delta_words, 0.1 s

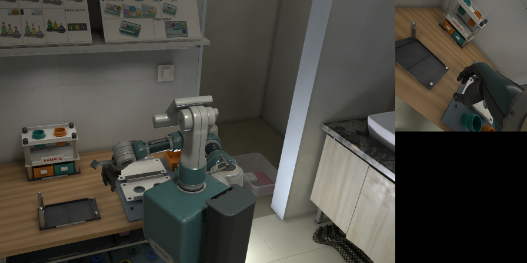R -273 951 1286, 1 100 -1, -54 2 84, 32, tips 15 24 125, 24 70 125, 6 71 126, -10 40 66, -21 39 59. Base. Camera 1092, 4 47 88, 100 -7 0

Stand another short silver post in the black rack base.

R right 51 down 1 away 24 cw 6 open 1t500500500r500500500l500500500 B500500500
